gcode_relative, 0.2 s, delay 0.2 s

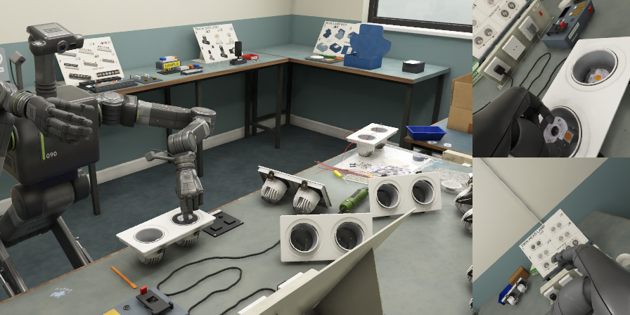R 529 -152 1241, 56 80 -21, 81 -58 -4, 96, tips 15 -12 123, 21 106 124, 4 106 125, -13 107 122, -28 104 102. L 510 147 857, 0 0 -100, -84 55 0, 15, tips 15 -26 124, 15 -68 125, 6 -44 69, -10 -41 61, -21 -40 55. Base. Camera 1499 -721 1572, -62 69 -37, 74 67 1

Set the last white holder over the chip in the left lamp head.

T2 G91 G1 X0.1 Y-0.2 Z-3.2 A0.0 B0.0 C0.0 S0.2
